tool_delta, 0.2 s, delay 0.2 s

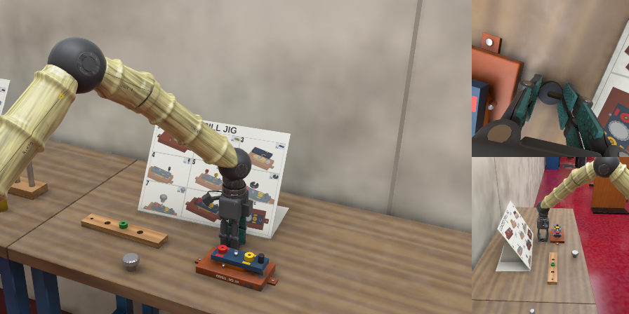R 10 856 1341, 0 100 0, 38 0 92, 38. Base. Camera 875, 1 41 91, 100 -2 0

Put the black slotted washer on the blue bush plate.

R500500490500500500464 B500500500
